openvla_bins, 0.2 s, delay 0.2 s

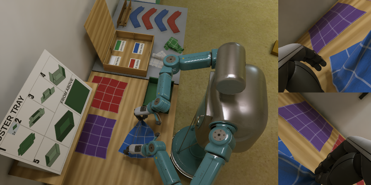R 9 155 1234, -1 52 86, -98 -19 10, 0, tips 14 38 124, 21 47 125, 5 48 125. L -18 344 1184, -1 52 86, 99 11 -6, 79, tips 15 0 125, 21 -94 125, 4 -94 125. Base. Camera 1256, 0 -52 -85

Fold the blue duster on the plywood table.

128 128 128 128 128 128 0 128 128 128 128 128 128 128 128 128 129 129 135 128 128 128 208 128 128 128 128 128 128 128 128 128 128 128 128
